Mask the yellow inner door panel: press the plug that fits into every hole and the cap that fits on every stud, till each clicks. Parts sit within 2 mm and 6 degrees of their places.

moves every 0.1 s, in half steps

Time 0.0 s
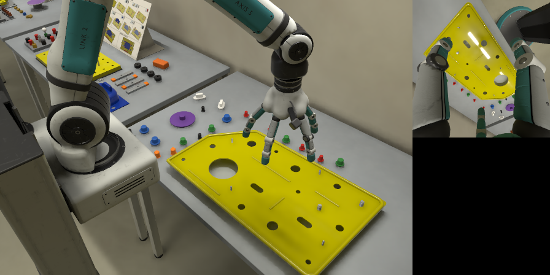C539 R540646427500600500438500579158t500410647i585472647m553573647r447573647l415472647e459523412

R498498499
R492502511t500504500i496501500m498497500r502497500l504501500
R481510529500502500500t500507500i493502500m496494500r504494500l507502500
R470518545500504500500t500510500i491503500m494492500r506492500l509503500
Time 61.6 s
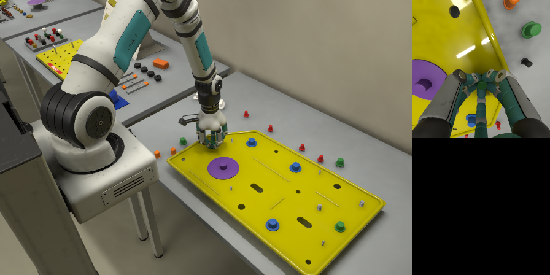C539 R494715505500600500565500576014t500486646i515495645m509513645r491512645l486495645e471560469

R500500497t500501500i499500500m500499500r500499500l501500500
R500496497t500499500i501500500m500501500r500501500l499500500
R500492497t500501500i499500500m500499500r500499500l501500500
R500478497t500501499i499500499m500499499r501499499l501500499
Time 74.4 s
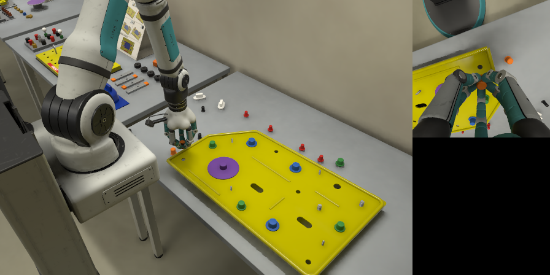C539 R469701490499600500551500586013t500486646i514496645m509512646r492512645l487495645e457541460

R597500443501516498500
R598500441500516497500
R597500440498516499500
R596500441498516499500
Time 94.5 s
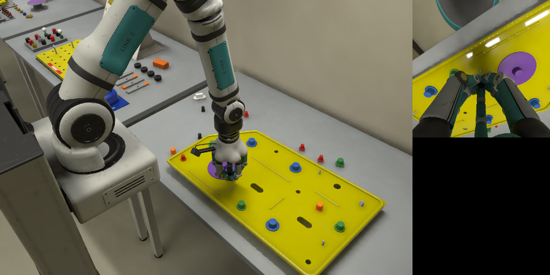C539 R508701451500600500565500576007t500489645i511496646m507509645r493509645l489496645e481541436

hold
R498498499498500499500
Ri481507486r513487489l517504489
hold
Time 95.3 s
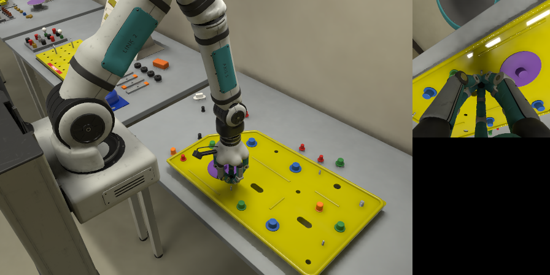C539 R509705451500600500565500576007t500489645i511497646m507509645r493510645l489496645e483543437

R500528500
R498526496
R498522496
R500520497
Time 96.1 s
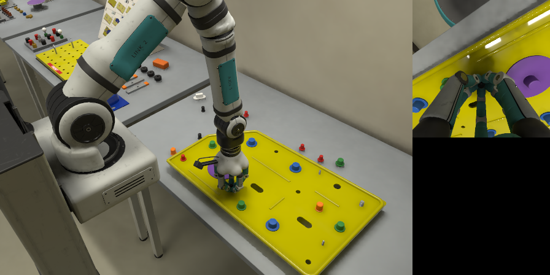C539 R508714451500600500565500576007t500489645i511496646m507509645r493510645l489496645e490552441

R500516497
R500514497m489485488r511484487l517506488
hold
hold
R500506497t500506497i490504495m494492495r506492495l509502495
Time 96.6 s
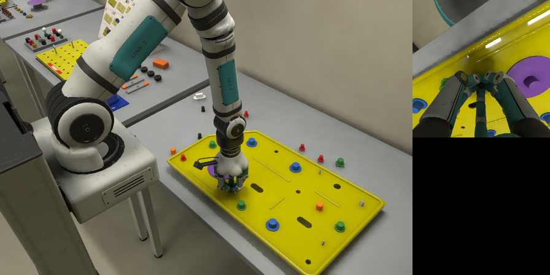C539 R508714451500600500565500576006t500489645i511496645m507509645r492509645l489497644e490552441

R500500497t500501500i500500501m500500501r501500500l501500500
R500500497t500500499i501500500m500501500r500501500l500499500
R500496497t500501499i499500499m500500499r501500499l501500499
R500478497t500501499i499500499r501500499l501500499
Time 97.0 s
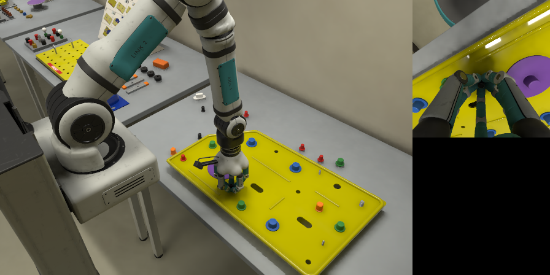C539 R509714451500600500565500576010t500487646i513495646m508510646r492511646l487496645e490552441

R493460502t500500499i499500499m500500499r500500499l500500499
R468450523500496500500t500497500i503499499m502503500r498503500l497499500
R443456547500490500500t500494500i506498499m503505500r496505500l494498500
R424474563500488500500i506499500m503505501r497505501l495498501
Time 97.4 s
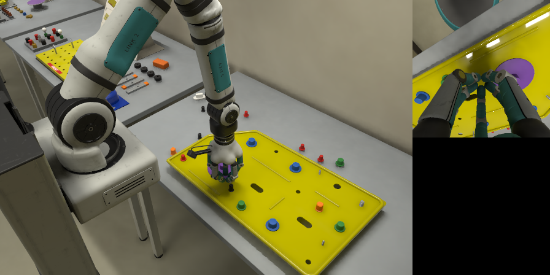C539 R504706455500600500564500577013t500485645i514495645m509512645r491512645l486496645e481544442

R416492570502488501500t500496500i504499501r498503501l496499501
R415500571502486501500t500498501m501502501l498499501
R416500570502486501500i501500501m501501501r499501501
R416500570502486501500m501501501
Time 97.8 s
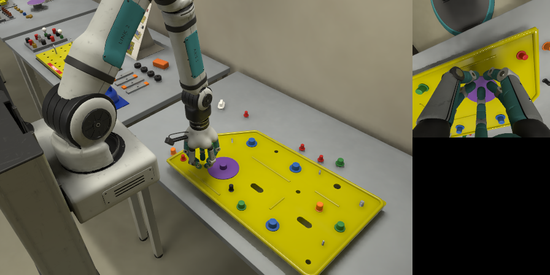C539 R484704472500600500555500584023t500480646i519494646m511516646r489516646l481494646e468542453

R416500570502484501500l499500501
R416500570500482500500
R415500571500484500500
R415500571502484501500
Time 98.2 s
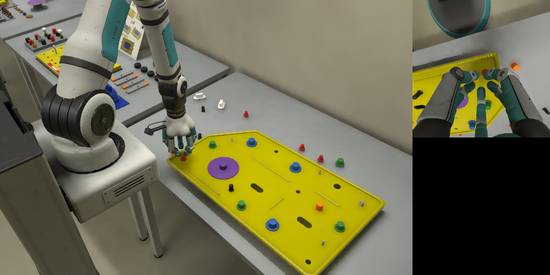C539 R466704488501600499544500590024t500480647i519494646m512516647r488516646l480494647e454543463

R416500570500484503500
R416500570500484503500
R416500570502484501500
R417500573502484501500
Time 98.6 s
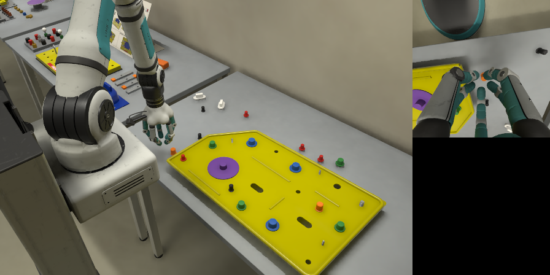C539 R448705504501600499533500594024t500480647i519494646m512516647r488516646l480494647e441546470

R416502570502484501500
R416504570502486501500
R417508568502486501500
R424512566502488501500
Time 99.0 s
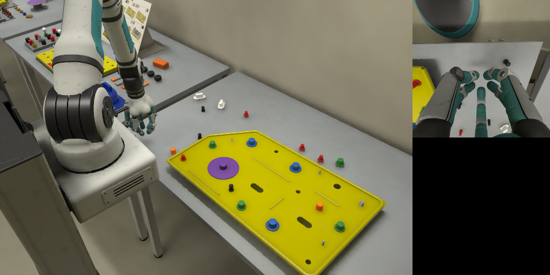C539 R431706518501600500523500597024t500480647i519494646m512516647r488516646l480494647e429551476

R430514558500490503500
R449512542500494503500
R468508526502496501500
R484502511
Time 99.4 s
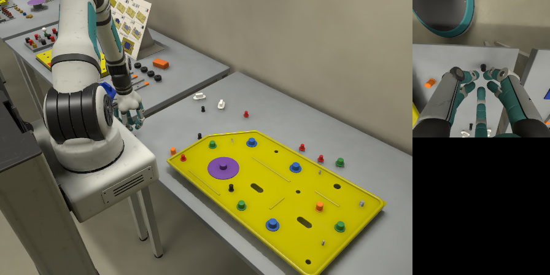C539 R418709530500600499517501599024t500480647i519494646m512516647r488516646l480494647e423557480

hold
hold
hold
R501518498
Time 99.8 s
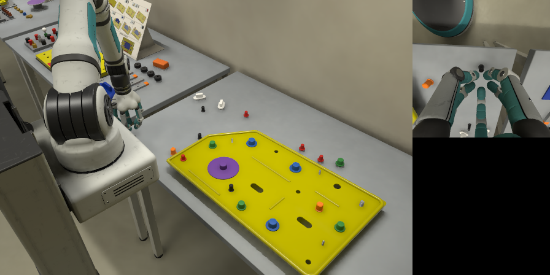C539 R417709531500600500517500599024t500480647i519494646m512516647r488516646l480494647e422558480

R501538498
R500554497
R500560497t500502500i499500500m499499500r501499500l502500500
R500550497t500505500i496501500m497496500r503496500l505501500
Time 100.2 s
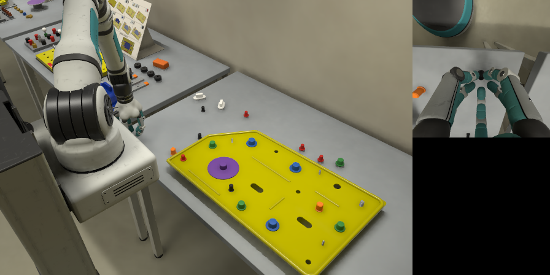C539 R417720531500600500517500599024t500480647i519494646m512516647r488516647l480494647e422566485

R501530496t500505500
R500512497t500505500i495502500m497496500r503496500l505502500
Rt500504500i495502500m497496500r503496500l505502500
Rt500501499i499500499m499499499r501499499l502501499
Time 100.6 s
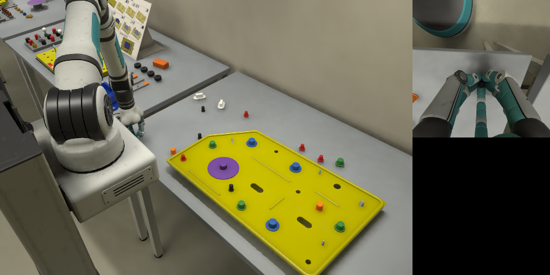C539 R417725531500600500517500599013t500486647i515495647m509512647r491512647l485495647e422570486

Rt500505497i493502496m495494496r505494496l507502496
R501494498t500510494i487504491m491488491r509488491l514504491
R501476498t500514492i481506488m488483487r512483487l519506487
R501454496t500514492m489484488
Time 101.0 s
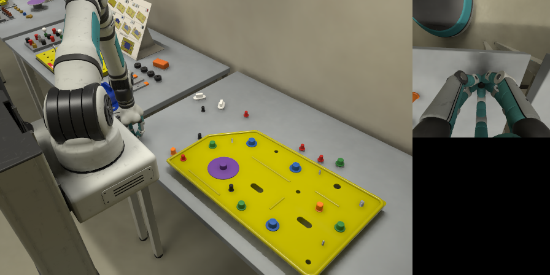C539 R417723531500600500517500599008t500488646i511496645m507510645r493510645l489496645e422568486

R504424491500504500500i483506489
R513404485500506500500
R538414466500510500500
R560438445500512500500
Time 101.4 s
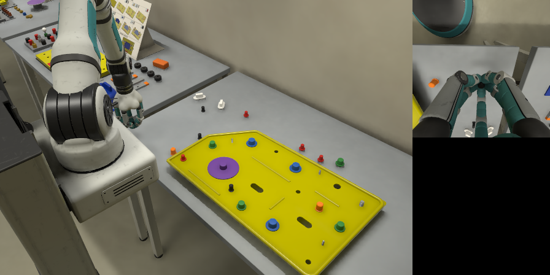C539 R421705527500600501521500598007t500488646i511496645m507510645r493510645l489496645e425553477

R577466433498514499500
R583486427498516499500
R583496425500516500500
R583498425500516500500
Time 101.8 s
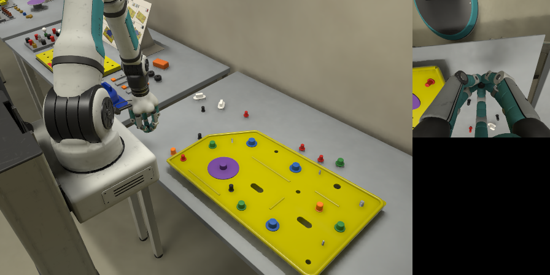C539 R438701512500600501532500595007t500488646i511496645m507510645r493510645l489496645e435545470

R583498425498516499500r510484488l517505489
R583498425498518499500
R583500425500518500500
R583500425500518500500
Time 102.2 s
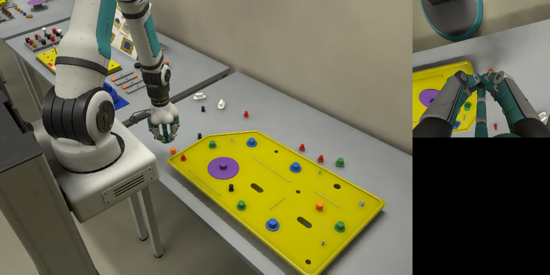C539 R454701498499600500543500590007t500488646i511496645m507510645r493510645l489496645e447542464

R583500425498518499500
R583498425500520497500
R583498425500520497500
R583498425498520499500
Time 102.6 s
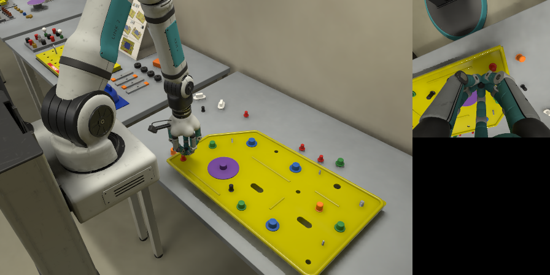C539 R475701480500600500557500582007t500488646i511496645m507510645r493510645l489496645e461540456

R585500426498520499500
R585500426500520500500
R584498423500520500500
R584498423500520497500i484507489m491484489r509483488
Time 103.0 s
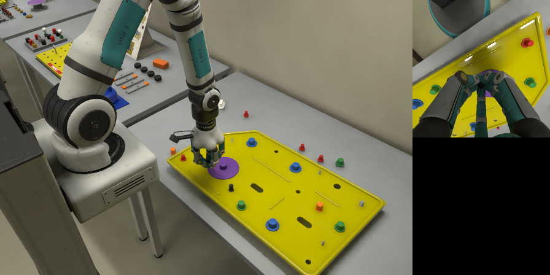C539 R493701464499600501569500573007t500488646i511496645m507510645r493510645l489496645e473540445

R585500426500520497500
R585500426498520499500
R585500426498520499500
R585498426498520499500
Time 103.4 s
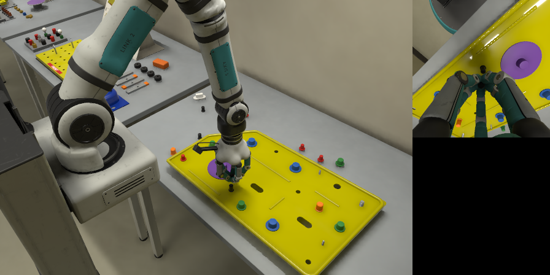C539 R512701448500600501579500562008t500488646i511496645m507509645r492509645l489496645e483542433

R585498426498520499500
R585500426498520499500
R585500426498518499500
R585498426498516499500
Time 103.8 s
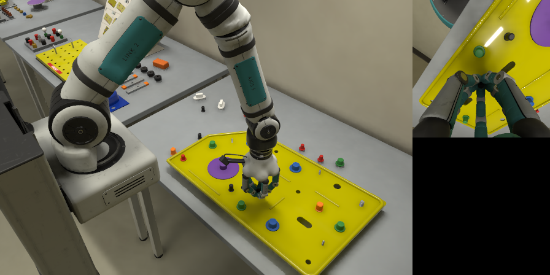C539 R530701432499600500587500549008t500488646i511496645m507509645r492509645l489496645e491545422

R585498426498516499500i483506489r511485488
R583500425498516499500
R582500426498516499500
R582498426500516500500
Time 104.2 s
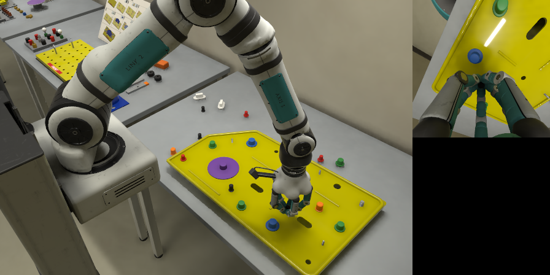C539 R549701416499600500592500539008t500488646i511496645m507509645r493510645l489496645e498550411

R581498428500514500500
R576498431500512497500
R562498444500508497500
R545498459498506499500
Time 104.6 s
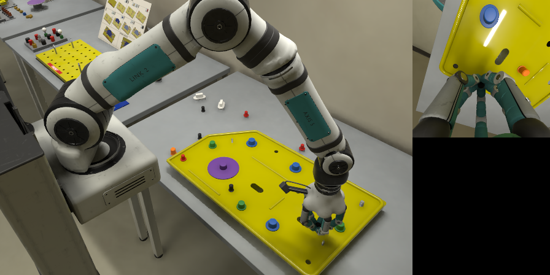C539 R565701401500600501595500530008t500488646i511496645m507509645r493510645l489496645e503558403

R523498479
R506498495
R497498500
hold
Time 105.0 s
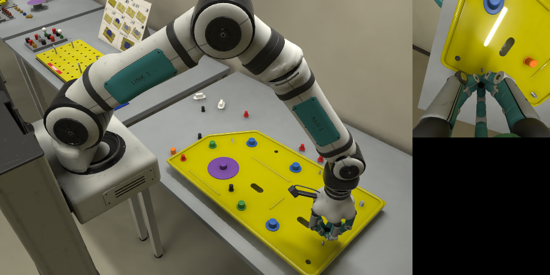C539 R568702398500600500596500529008t500488646i511496645m507509645r493510645l489496645e504559402

hold
hold
R496498502
hold
R496498502
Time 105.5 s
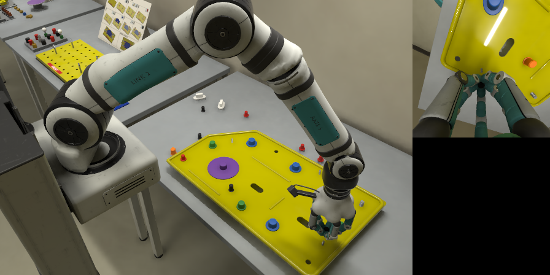C539 R568702399500600500596500529008t500488646i511496645m507509645r493510645l489496645e504559402

hold
hold
hold
R499508502
R499520502
